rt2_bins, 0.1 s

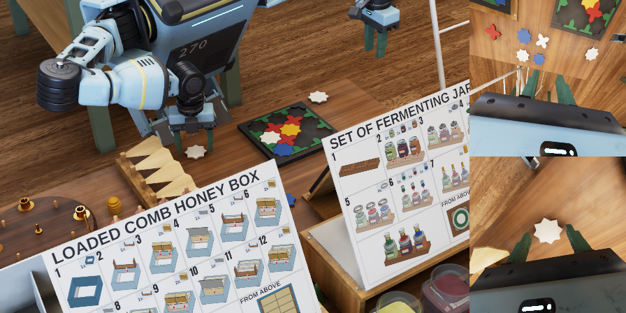R 345 -222 24, -1 0 -100, 56 83 -1, 69. L 563 193 240, 0 1 -100, -99 13 0, 34. Base. Camera 1609 -983 1132, -65 45 -62, 61 79 -6

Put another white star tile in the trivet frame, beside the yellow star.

0 128 129 127 128 128 128 94 128 128 128 128 128 128 176 128 128 128
